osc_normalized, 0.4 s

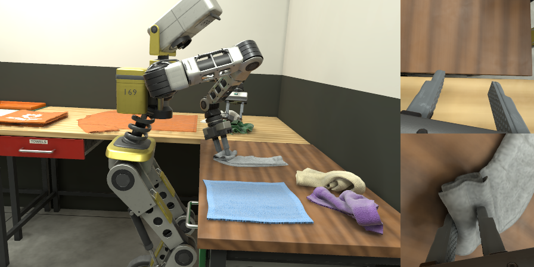R 291 -35 821, 31 -27 -91, 68 -61 41, 25. L 368 291 919, -10 -46 -88, -98 22 0, 55. Base. Camera 134 -1266 1184, 5 97 -22, 100 -4 5

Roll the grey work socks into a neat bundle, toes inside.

[0.028, -0.025, 0.006, -0.086, -0.086, 0.002, 0.83, 0.000, 0.000, 0.000, 0.000, 0.000, 0.000, 0.00, 0.000, 0.000, 0.000]
